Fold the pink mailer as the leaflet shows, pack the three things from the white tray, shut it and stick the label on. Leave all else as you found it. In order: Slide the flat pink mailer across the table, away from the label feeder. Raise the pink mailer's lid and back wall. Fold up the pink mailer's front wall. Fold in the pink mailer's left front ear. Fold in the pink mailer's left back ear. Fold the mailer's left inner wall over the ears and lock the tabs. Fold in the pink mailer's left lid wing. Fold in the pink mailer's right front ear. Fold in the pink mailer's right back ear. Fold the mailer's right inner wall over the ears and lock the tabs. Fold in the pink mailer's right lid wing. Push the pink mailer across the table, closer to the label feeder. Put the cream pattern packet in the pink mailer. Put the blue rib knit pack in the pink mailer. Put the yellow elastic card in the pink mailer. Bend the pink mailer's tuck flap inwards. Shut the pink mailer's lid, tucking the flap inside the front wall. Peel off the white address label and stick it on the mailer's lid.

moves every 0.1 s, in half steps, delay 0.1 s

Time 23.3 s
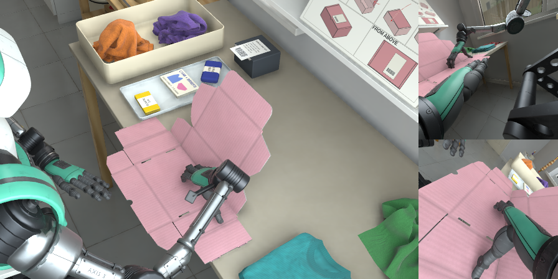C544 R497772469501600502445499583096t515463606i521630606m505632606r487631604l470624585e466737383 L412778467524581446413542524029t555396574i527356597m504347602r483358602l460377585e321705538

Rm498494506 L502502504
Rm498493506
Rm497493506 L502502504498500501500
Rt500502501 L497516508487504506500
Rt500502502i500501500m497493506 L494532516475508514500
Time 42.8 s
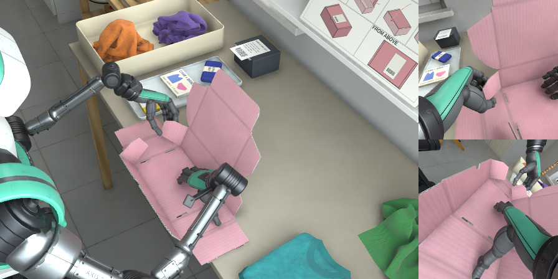C544 R495772467500600503442497582096t515463605i521630607m504630608r487631604l470624584e465737380 L470759524525589463419498441030t515476624i520429626m504431625r488430622l472429609e365752507

L533494425522480490500
L550508432524482489500e513508472
Rt499502501 L563524446524484491500e522502490
L554526464521490492500e520498500
L532514483511496495500
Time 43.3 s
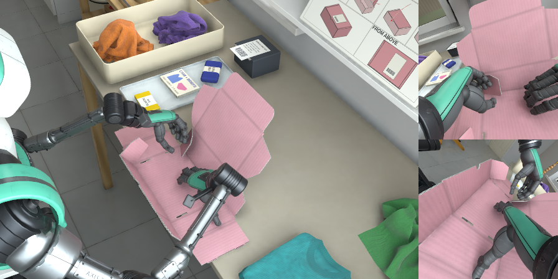C544 R495772467500600503442497582096t515463605i521630607m504630608r487631604l470624584e465737380 L479760509536592484430516431030t515476624i521432626m504431625r488430622l472429609e366755498

L494498507496504500500
L456480529481510507500
Rm502483507 L434472557476516509500
Rt500501501 L434474582478518510500i500499499
L441482581481516507500t500506501i500493500m500494501r500494500l500494500
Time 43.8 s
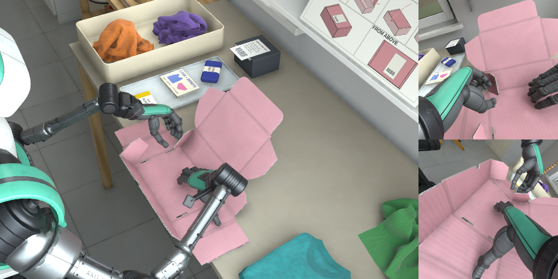C544 R495772467500600503442497582096t515463605i521630607m504630608r487631604l470624584e465737380 L473757515533591475426510434029t515476624i521432626m504431625r488430622l472429609e363753503

L443492558480510500500t500510500i500489500m500490500r500490500l500490500
L430506524480506490500
L410516496479500479500
L397524473478494473500l500498500
Rm502484508 L394528457478492468500
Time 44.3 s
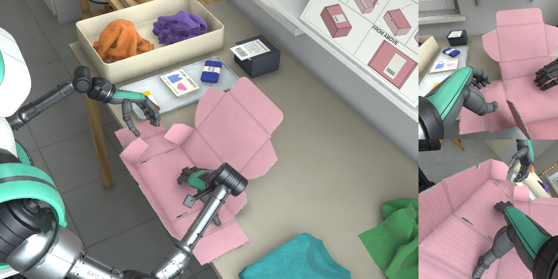C544 R495772467500600503442497582096t515463605i521630607m504630608r487631604l470624584e465737380 L457756523537584459422504438049t515485624i521421625m504421625r488421622l472419609e344750505

L416524462484492475500
L458514482
hold
Rt500501501 L504502500500500500500
Rm503483509
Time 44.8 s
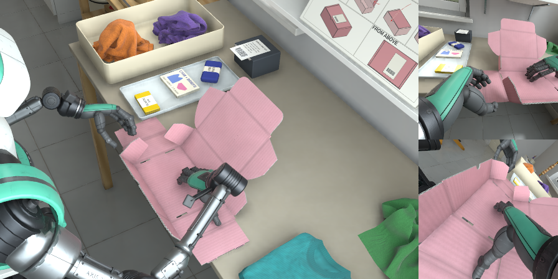C544 R495772467500600503442497582096t515463605i521630607m504630608r487631604l470624584e465737380 L441760516552571453426510433050t515486624i521421625m504421625r488421622l472418609e322746487

hold
L486506493497500493500
L456516481491502480500
L438530476486502469500e422444452
L440544480485500467500e442452452
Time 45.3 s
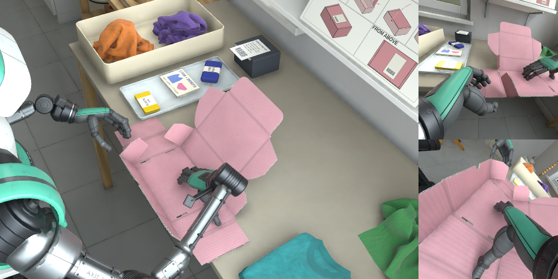C544 R495772467500600503442497582096t515463605i521630607m504631608r487631604l470624584e465737380 L437761514557566451427513433050t515486624i521421625m504421625r488421622l472418609e316742484

L457564489484498470500e483484449
L480582496483498473500e519514456
L507576506485498478500e537532485
L533548518492500488500e539534517
R499522494m503483508 L540518523502496495500e533528518
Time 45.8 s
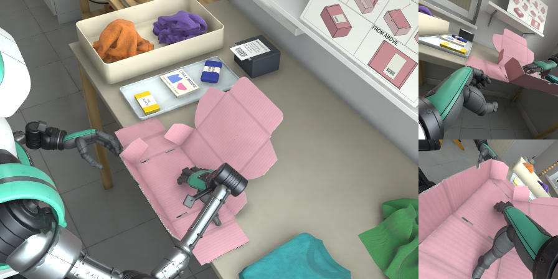C544 R495772467500600503442497582096t515463605i521630607m504631608r487631604l470624584e465737380 L429778512572542444433522429050t515486624i521421625m504421625r488421622l472418609e313740473

L529492520511490495500e515512499
L515474517516490492500e499498498
L508458521523498492500e492494511
Rm504484508 L502454523527508492500t500505500i500491500m500495500r500495500l500496500e495498522
L500460518525520493500t500510500i499484499m500489500r500489500l501493500
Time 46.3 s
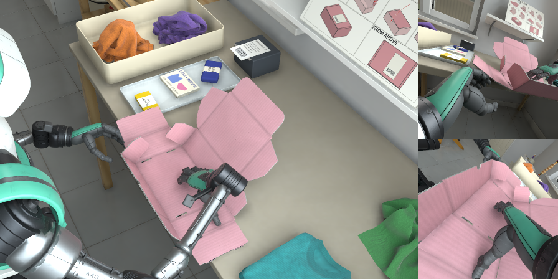C544 R495772467500600503443497582096t515463605i521630607m503630608r487631604l470624584e465737380 L434773518577544453437535431049t515486624i521422625m504421625r488420622l472418609e317742475

L500468513524526495500t500515500i499478498m500484500r500484500l501489498
L501476511526528499500t500518500i500474497m500483500r500482499l501488496
Rm504484508 L501478506526530503500t500514500i500479496m500487500r500487499l500489496
Rm505484508 L500478504523530507500i501487496l499492496
L505470502520524510500t500501500i501496499m500498500r500499500l499496498
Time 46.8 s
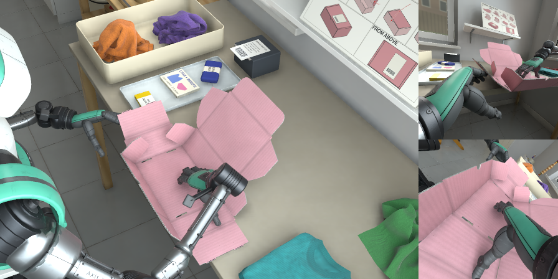C544 R495772467500600503443497582096t515463605i521630607m503630608r487631604l470624584e465737380 L433767520567553448426548454094t515506624i520392623m504401625r488400622l473403606e317742487

L514458493516516515500t500499500i502499500
L528446476513510518500t500501500i502498499m500499500r500499500l500499500
L545444455511506519500i502500500r500498500l500499499
L549454448510502513500t500496500i501510502m500504500r500504500l500501500e504464575
Rm505485508 L540472453510500507500t500489502i500511503m500504500l500503502
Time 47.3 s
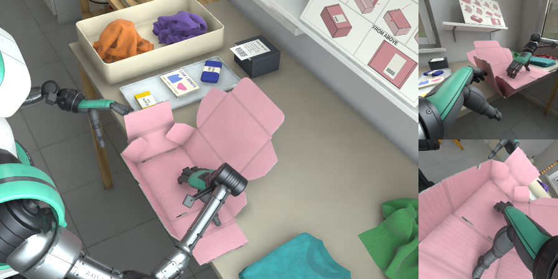C544 R495772467500600503443497582096t515463605i521630607m504630608r487631604l470624584e465737380 L438756516551568447414543471096t515509624i520391623m504398625r488397621l472399604e315735505

Rt499501501 L522490472503498505500t500477503i500516505m500507501
L504504494494492507500t501465499i500520503m500510500
L489512514485486509500t501474499i500516502m500508500
L480520529477480513500t501487498
R497510493t499506506i500493506m501490507r500494505l502495506 L472524540474478515500t499528499i501486497m500494500
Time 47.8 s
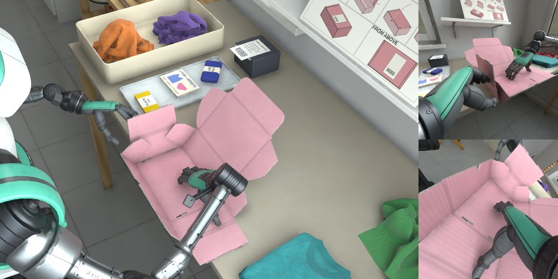C544 R495772467500600503443497582096t515463605i521630607m504630608r487631604l470624584e465737380 L441754512549570448413535464046t516474625i520416628m504410625r488402621l472402606e315732511

R497488493t500512510i500487510m500487510r500488510l502490511 L469524548472478515500i501482496
R502468490487504501500t500512510i500486510m500487510r500487510l502489511 L475518541479484512500i502481496
R508454485489518510500t501510507i500486509m500486509r500487509l501489510 L486510522490492507500i501494499
R511446481490530516500t500506504i500488508m500488508r500487508l500489509 Li500502501
R512448479491534519500t500504503i500490507m500488507r500488507l500490507
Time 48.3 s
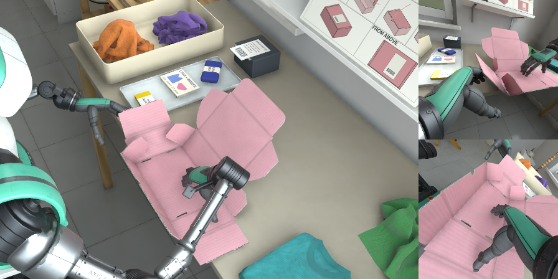C544 R496767465497600498447500585096t515475615i521616618m504618618r487618615l472613596e467736380 L436758520550566444417519448087t515503625i522397624m504403625r488402621l472402606e311730508

R513450481491534519500t500504502i500489505m500488505r500488504l500491506 Li500504501
R513454481491532519500t500504502i500486503m500488502r500488502l501491505 Li500502500
R513458481492534521500t500507504i500488501m500489500r500489500
R514462478492534521500t500509504i500491499m500488500r500488500l501493503
R514464478493532519500t500511504i500491499m500488500r500488500l500491504
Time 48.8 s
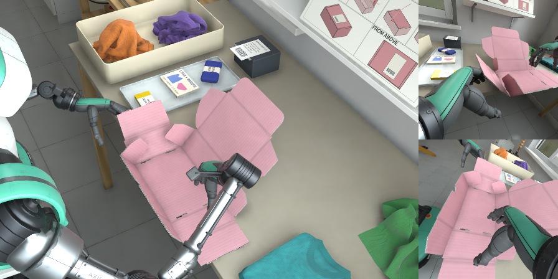C544 R498754460478597495475500597096t515482620i521596626m504599625r487599622l472598606e469734377 L435758520550566444417519448085t515503625i521403625m504403625r488402621l472402606e311730508

R515466480493532519500t500513503i500489500m500488501r500488500l500491503
R517470479493532519500t500511501i500487500m500488500r500488500l500491502
R519474480493532519500t500513501i500487500m500488500r500488500l500489500
R524476480493532519500t500512500i500488500m500488500r500488500l500489500
R529478482494532520500t500511500i501489500m500488500r500489500l500489500
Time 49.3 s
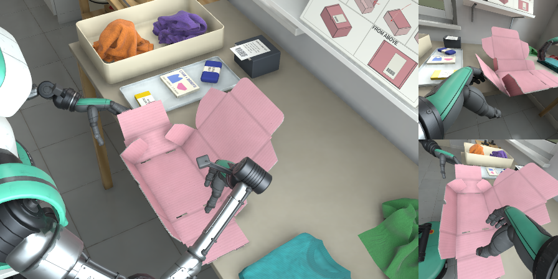C544 R502745454459591499507504600061t515502625i520577625m504579625r487578622l473582609e469732374 L435758520550566444417519448085t515503625i521403625m504403625r488402621l472402606e311730508

R536478483492534521500t500511500i501495500m500495500r500495500l500495500
R543478484491534519500t500511500i500496500m500495500r500496500l500495500
R548478489493534519500t500512500l500496500
R549482490493534519500t500512500
R550482494493534519500t501507499i500496499m500497499
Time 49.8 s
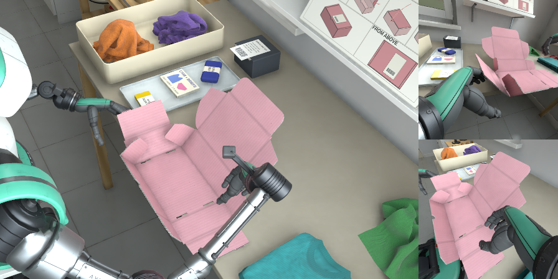C544 R511739451445583507532513594037t515517625i521569625m504570626r487570622l472573609e472729374 L435758520550566444417519448085t515503625i521403625m504403625r488402621l472402606e311730508

R551486496491534519500t502519495i500489497m500494498
R551488500492534521500t500501500i501500500m500499500
R550490503493534519500t500509499i500498500m500498500
R545492507493534519500t499493502i500507502m500503501
R540496510493534519500
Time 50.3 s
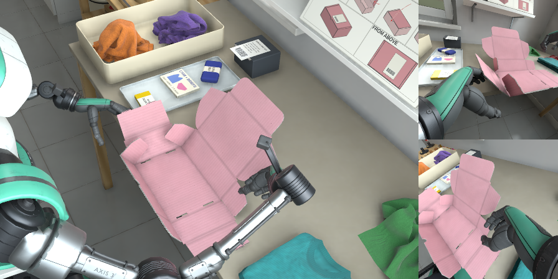C544 R525735451434572522557528577019t516531623i521564625m504566625r487569622l472571609e476724377 L435758520550566444417519448085t515503625i521403625m504403625r488402621l472402606e311730508

R536500516493534519500
R536502521493534519500
R536504525493534519500
R533506529493534519500
R532506531493534519500
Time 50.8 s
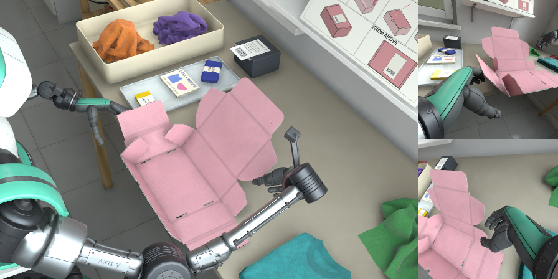C544 R534735457431561539570544556027t515525624i521568626m504568625r487569622l472571609e479720383 L435758520550566444417519448085t515503625i521403625m504403625r488402621l472402606e311730508

R532506531493536519500
R531506532491536519500
R531506534493534519500
R529506533493534519500
R528508531493532519500
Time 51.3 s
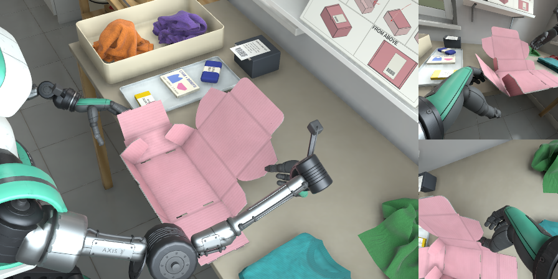C544 R542736466435552556574560530027t515525624i521568626m504568625r487569622l472571609e481715391 L435758520550566444417519448085t515503625i521403625m504403625r488402621l472402606e311730508

R523508527493526514500
R516508519495520509500
R510508511498512505500
R504506505
R501504502 L500498500
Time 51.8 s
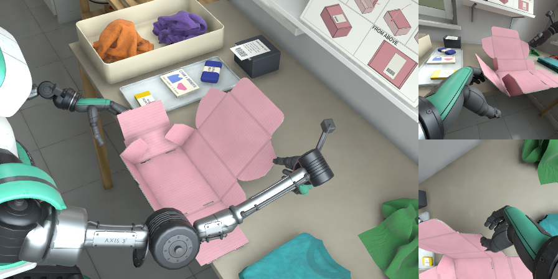C544 R547738472441548565571568515027t515525624i521568626m504568625r487569622l472571609e482711397 L435758520550566444417519448085t515503625i521403625m504403625r488402621l472402606e311730508

hold
hold
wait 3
R498498496 L497500499
hold
L499498498
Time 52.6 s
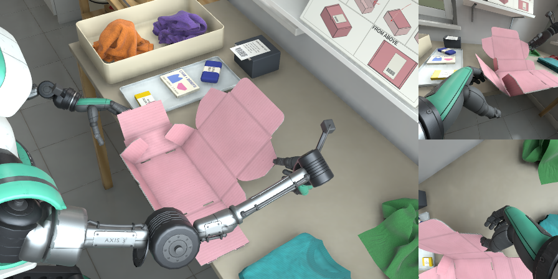C544 R547739471441548565572568515027t515525624i521568626m504568625r487569622l472571609e482711397 L435758520550566444417519448085t515503625i521403625m504403625r488402621l472402606e311730508

hold
hold
R486504513
R472508524
R463512530
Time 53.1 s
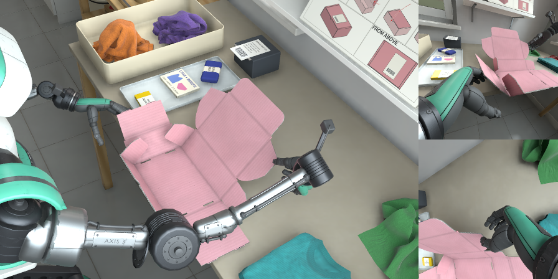C544 R547739471441548565572568515027t515525624i521568626m504568625r487569622l472571609e482712397 L435758520550566444417519448085t515503625i521403625m504403625r488402621l472402606e311730507

R465512530501500502500
R465512530
R469512528
R480508518
hold
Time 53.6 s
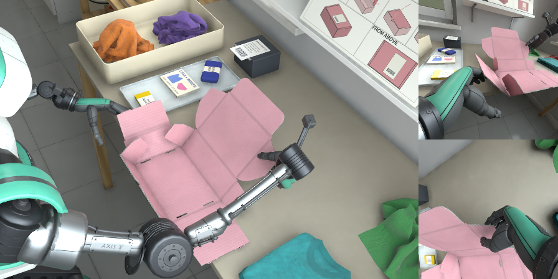C544 R537742480441547565571569515027t515525624i521568626m504568625r487569622l472571609e478719397 L435758520550566444417519448085t515503625i521403625m504403625r488402621l472402606e311730508

R500498500
Rt500502500i500497500m500497500r500497500l500497500
Rt500505500i500494500m500495500r500495500l500495500
Rm500495500r500495500l500495500
Rt500504500i500494500m500495500r500495500l500495500
Rt500503500i500494500m500495500r500495500l500494500
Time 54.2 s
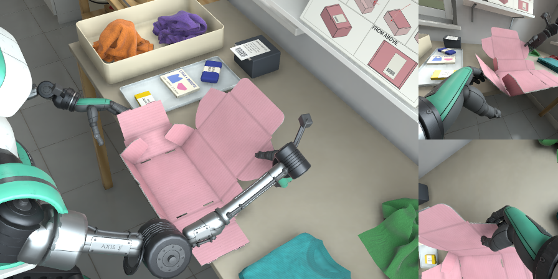C544 R536743480441547565571569515019t515529624i521563626m504564625r487565622l472567609e478720397 L435758520550566444417519448085t515503625i521403625m504403625r488402621l472402606e311730508

Rt500503500i500494500m500495500r500495500l500494500
Rt500503500i500494500m500495500r500495500l500494500
Rt500504500i500494500m500495500r500495500l500494500
Rt500504500i500494500m500495500r500495500l500494500
Rt500504500m500495500r500495500l500495500
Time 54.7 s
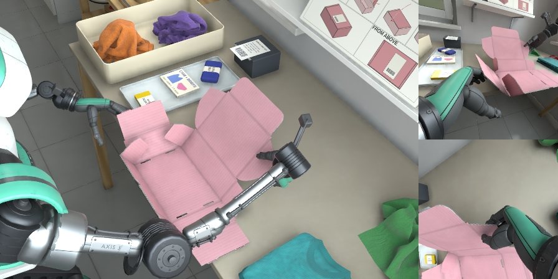C544 R536743480441547565571569515007t515533624i521555626m504557625r487558622l472558610e478720397 L435758520550566444417519448085t515503625i521403625m504403625r488402621l472402606e311730507

Rt500504499i500496498m500499499r500493500l501498499
Rt501514495i499492496m500498498r500494500l501497499
Rt502524490i499488494m500496497r501494498
Rt503526488i499488494m501495497r501494498l500499500
R497496499502500499500t503525489i499486494m501494498r501494497l500499500
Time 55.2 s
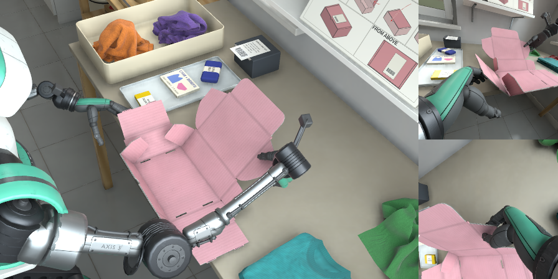C544 R536743480441547565571569515000t515537624i521550625m504552624r487551622l472554609e478720397 L435758520550566444417519448085t515503625i521403625m504403625r488402621l472402606e311730507

R489488494512494492500i498485493r501495498l500499500
R479478488522486485500l501499500
R474474483528482480500i495486494m500496498l501499500
R472474482528482480500i498485493l501499500
R470476483528480480500
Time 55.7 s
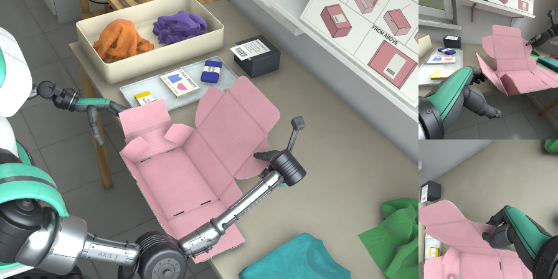C544 R533739478440544566575559529000t516538623i519550625m505551624r487550622l473553609e475726392 L435758520550566444417519448085t515503625i521403625m504403625r488402621l472402606e311730508

R467478482526478479500
R466480480524480476500
R464482479523482474500
R460482477524486471500
R458484476523490469500
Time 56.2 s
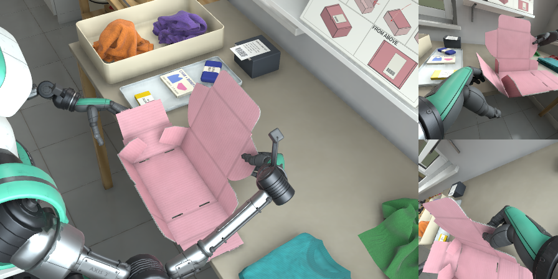C544 R526734474438542566578536550000t515538623i518551625m505550624r488549621l473552609e468734384 L435758520550566444417519448085t515503625i521403625m504403625r488402621l472402606e311730508

R455488475520494468500
R456492477519498469500
R470494483513500481500i501483492r500499500l500499500
hold
hold
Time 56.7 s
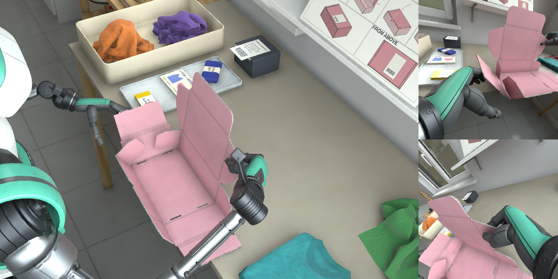C544 R515731467447546571581503558000t515538623i519551625m505550624r488548621l473552609e457744375 L435758520550566444417519448085t515503625i521403625m504403625r488402621l472402606e311730508

Ri499484493
hold
hold
Ri501482492l500499500
hold
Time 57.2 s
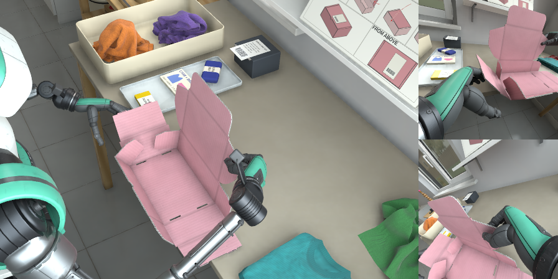C544 R515731467447546571581503558000t515538623i517551625m505550624r488548621l473551609e457744375 L435758520550566444417519448085t515503625i521403625m504403625r488402621l472402606e311730508

L500496487504494494500t500506499i500498501m500494500r500494500l500496498
Rt501524489i499484492 L502488462510486484500i500493500m500493500l500495498
L504486443515482475500
L510486440516480473500i500496499r500498500
L517492446514478474500t500503500i500496499m500497500r500497500l500497499
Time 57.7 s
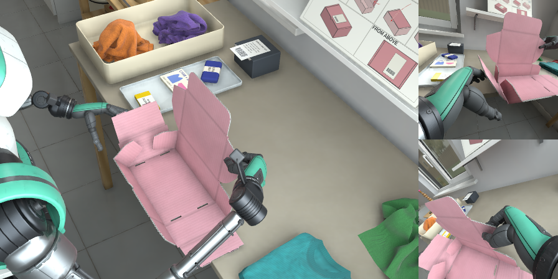C544 R515731467447546571581503558000t516538624i522551625m505550624r488548621l473550609e457744375 L436757514560564452423530443096t515509624i521397625m504397625r488397622l472399604e308731498

L524498453514476474500m500498500
L527504459513478476500r500499500
L529504467511482481500
L529498477510488489500t500498501i501501501m500502500r500502500l500501501
L532488492508498498500
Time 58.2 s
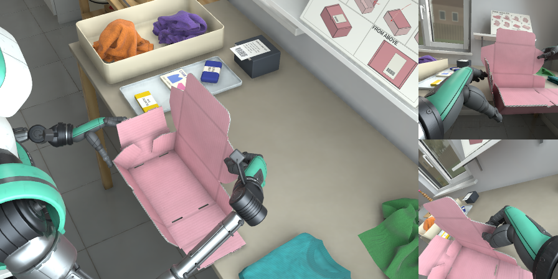C544 R515731467447546571581503558000t516538623i522551625m505550624r488548622l473550609e457744375 L442756503579554471442551436096t515512623i520395624m504395625r487394622l472396602e309736478

L531484501507504506500t500496501m499500500r500503500l500503502
L529484506507508510500t500492502i501503501m500501500r500506500l500504502
Ri498485493r501497498l500499500 L526488503505510511500t501484503i500506502m500503500l500504502
L523490502504514509500t501481503i500509502m500505500e531524523
L521492501505516511500i500506502e521520545
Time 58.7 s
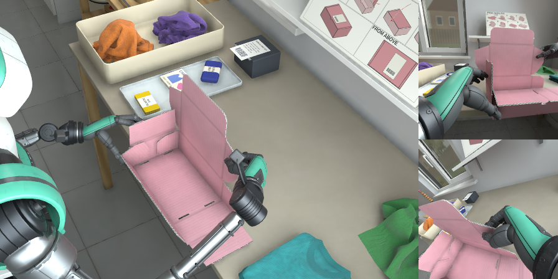C544 R515731467447546571581503558000t516538623i522550625m505550624r487549622l473550609e457744375 L450754502578557475441554440095t514507624i520398625m504396625r488399622l472400605e321744468

Rt502523490i502482492m500496498r500498499 L520494500509514515500t501489501i500506501m500503500r500501500e521518550
L518496496512514521500t501492499i501505501m500503500r500502500l500501501e526518545
L519498493516512525500t501492499i501506501l500502501e536520538
Ri499486493l500499500 L516500492520510528500t501496499i502504500r500502500
Rt502525489i498488494 L512500492522506527500t500496499i502504500m500502500r500503500l500503501
